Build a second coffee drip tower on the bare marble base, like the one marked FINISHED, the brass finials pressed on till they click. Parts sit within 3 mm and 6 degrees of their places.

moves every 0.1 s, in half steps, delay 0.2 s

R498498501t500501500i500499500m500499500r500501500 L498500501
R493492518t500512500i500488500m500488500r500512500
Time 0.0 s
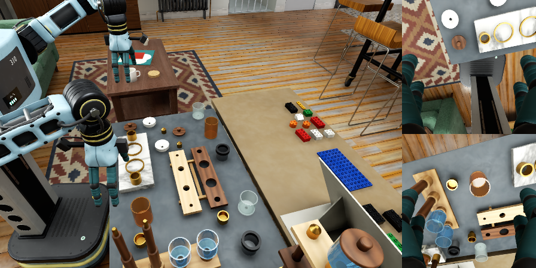C541 R449618344500600500496500600112t519434631i519566631m481566631r481434631e384574304 L435604454500600500504500400112t519566631i519434631m481434631r481566631e391561516

R487482543
R481480573t500511500i500489500m500489500r500511500
R476488594t500511499i500490499m500490499r500510499 L497498502
R474504604t500511500i500490500m500490500r500511500
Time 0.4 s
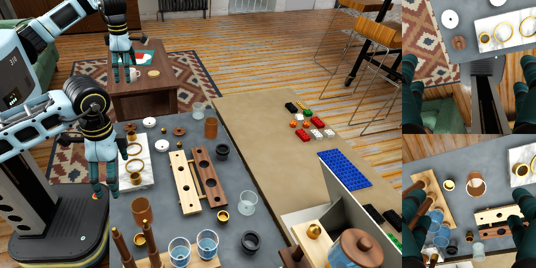C541 R447616352500600500496500600090t519447631i519553632m481553632r481447632e386573306 L435604454500600500504500400112t519566631i519434631m481434631r481566631e392561516

R473520606t500511500i500489500m500489500r500511500e537488535
R475534592t500505500i500496500m500496500r500504500e533490533
R480544569t500503500i500496500m500496500r500504500e527500525
R487538543i500499500m500499500r500501500
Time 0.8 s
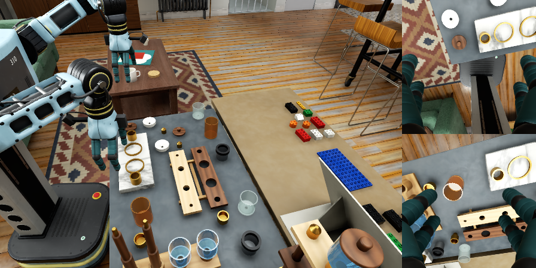C541 R443620369500600499496501600069t519459631i519544631m481544631r481456631e392571311 L435604454500600500504500400112t519566631i519434631m481434631r481566631e392561516

Rt500507500i500490500m500490500r500511500
Rt500501500i500497500m500497500r500502500
Rt500506499i500490499m500490499r500510499
R497500500t500497500i500502500m500502500r500498500
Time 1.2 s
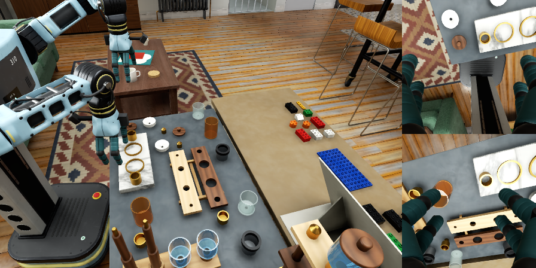C541 R442624373500600500496500600060t519462631i519538631m481538631r481462632e394572313 L435604454500600500504500400112t519566631i519434631m481434631r481566631e392561516

hold
hold
hold
hold
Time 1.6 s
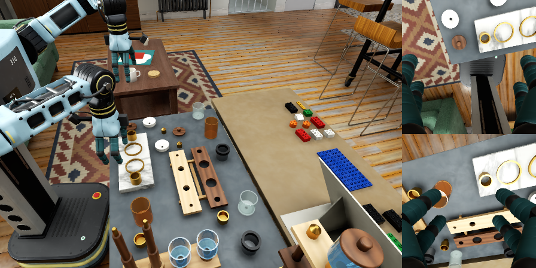C541 R442624373500600500496500600064t519460631i519540632m481540632r481461632e394572313 L435604454500600500504500400112t519566631i519434631m481434631r481566631e392561516

R496498501
hold
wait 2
B501499501
B504493504
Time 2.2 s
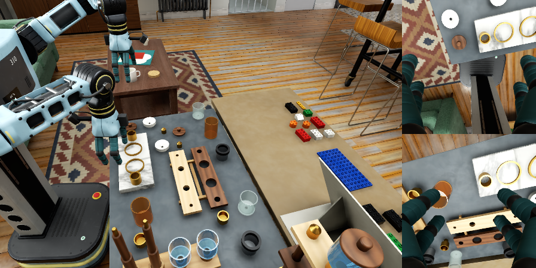C541 R441624373500600500496500600064t519460631i519540632m481540632r481460632e394572313 L435604454500600500504500400112t519566631i519434631m481434631r481566631e392561516

B510483510
B517471516
B524462522
B528454527
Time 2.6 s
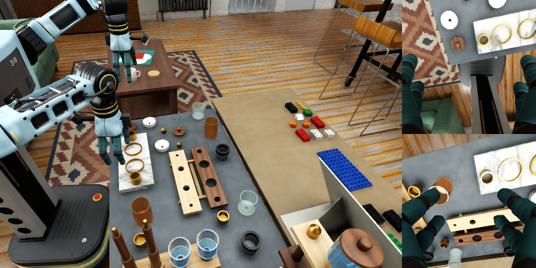C541 R448624369500600500492500600064t519460631i519540632m481540632r481460632e401572308 L439604450500600499508499400112t519566631i519434631m481434631r481566631e393561511

B531449530
B533447531
R497498500 B533448531
B531451529
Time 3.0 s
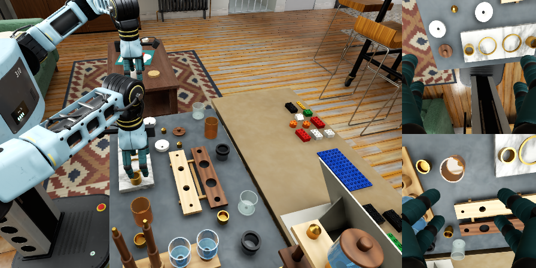C541 R465624359500600500485500599064t519460631i519540632m481540632r481460632e425572295 L449604439500600500515500401112t519566631i519434631m481434631r481566631e399561496

B527456526
B522464521
B516474515
B509486508
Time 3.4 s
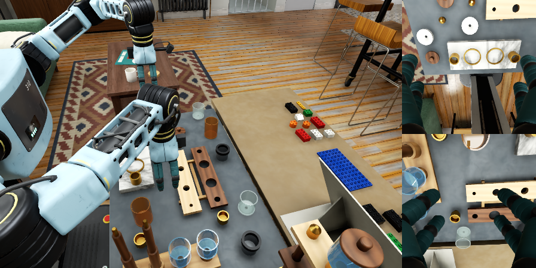C541 R484624351499600500476500597064t519460631i519540632m481540632r481460632e447572284 L461604429500600500524500403112t519566631i519434631m481434631r481566631e406561483

hold
hold
hold
hold
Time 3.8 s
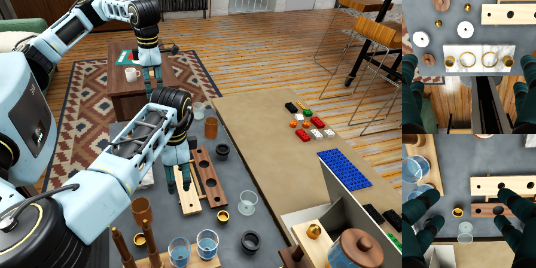C541 R485624351500600500475500597064t519460631i519540632m481540632r481460632e451572282 L462603429500600500525500403112t519566631i519434631m481434631r481566631e407561481

hold
hold
hold
hold
